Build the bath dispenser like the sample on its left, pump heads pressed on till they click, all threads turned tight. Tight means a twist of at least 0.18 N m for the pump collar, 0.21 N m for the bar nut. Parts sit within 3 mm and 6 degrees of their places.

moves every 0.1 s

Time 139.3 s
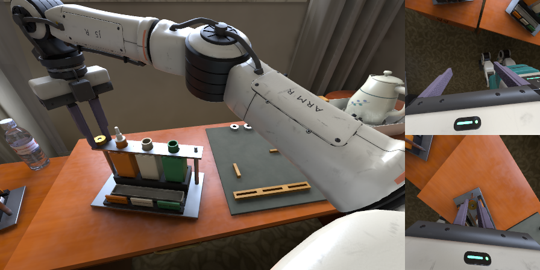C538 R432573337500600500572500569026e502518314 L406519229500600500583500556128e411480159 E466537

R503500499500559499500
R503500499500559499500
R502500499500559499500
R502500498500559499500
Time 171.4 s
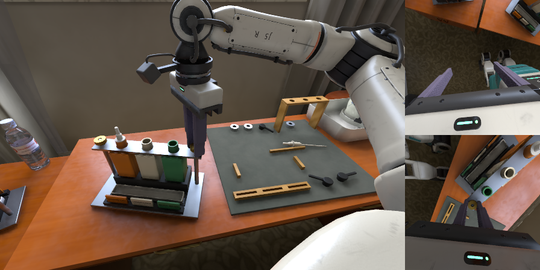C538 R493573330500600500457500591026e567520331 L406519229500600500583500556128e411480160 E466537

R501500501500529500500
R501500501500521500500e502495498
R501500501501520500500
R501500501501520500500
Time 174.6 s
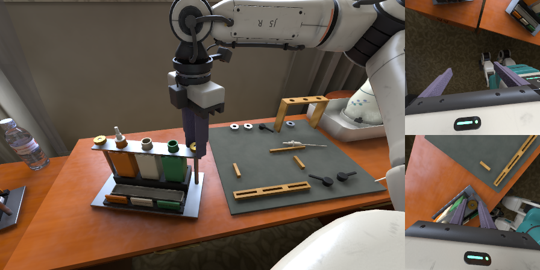C538 R493573330500600500566500425035e568510327 L406519229500600500583500556128e411480160 E466537

R500500500500472500500
R500500499500479500500
R500500500500481500500
R500500500500481500500
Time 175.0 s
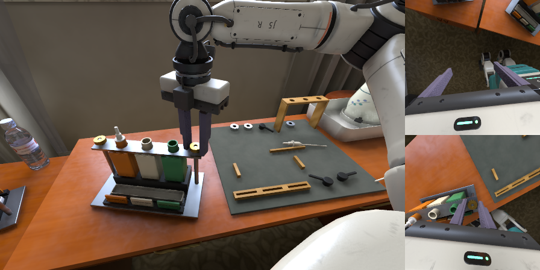C538 R493573330500600500588500453035e568511328 L406519229500600500583500556128e411480160 E466537

R500500500500478500500
R501500500500464500500
R500500500500450500500e500505502
R500500500500443500500
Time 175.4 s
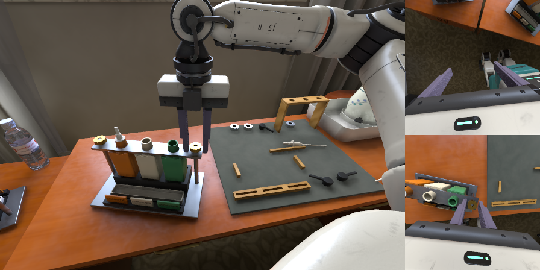C538 R493573330500600500600500505035e568513329 L406519229500600500583500556128e411480160 E466537

R500500500500441500500
R500500500500441500500e499505502
R500500500500441500500
R500500500500441500500
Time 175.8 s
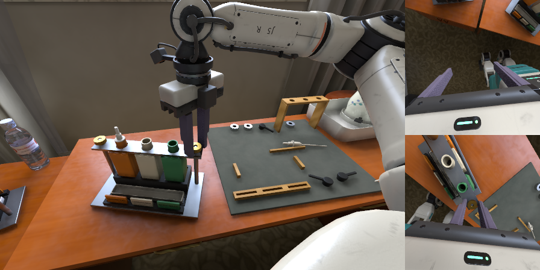C538 R493573330500600500568500573035e568516330 L406519229500600500583500556128e411480159 E466537

R500501500500441500500
R500500500500442500500e498506502
R500500500500442500500
R500500500500441500500e499504501
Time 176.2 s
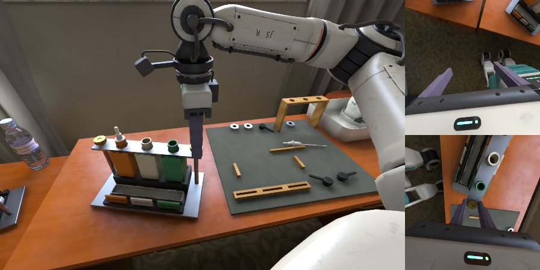C538 R493573330500600500476500597035e567520331 L406519229500600500583500556128e411480160 E466537

R500500500500441500500
R500500500500441500500
R500500500500441499500
R500500500500441499500e498505502
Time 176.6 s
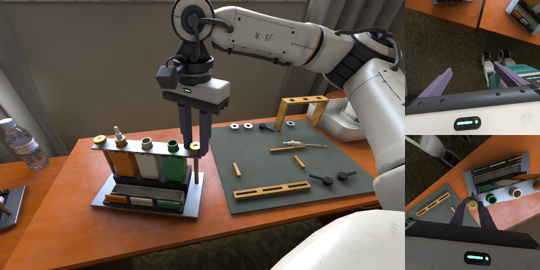C538 R493572330500600500409500542035e567522332 L406519229500600500583500556128e411480160 E466537

R500500500500441500500
R500500500500441500500
R500501500500441500500e499504501
R500500500500442500500
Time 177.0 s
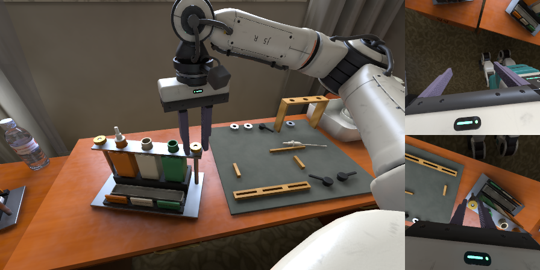C538 R493573330500600500410500456035e566525332 L406519229500600500583500556128e411480160 E466537

R500500500500442499500
R500500500500441499500
R499500500500445500465e499504501
R500500500500466500500
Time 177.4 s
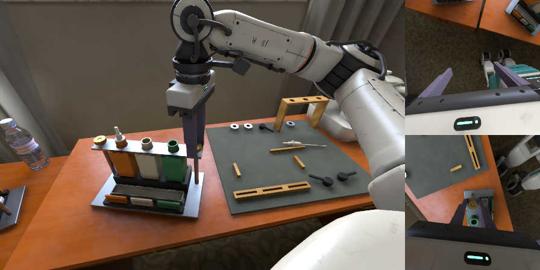C538 R493573330500600500474500403035e565527333 L406519229500600500583500556128e411480160 E466537

R501500500500488500500
R500500500500498500500
hold
hold
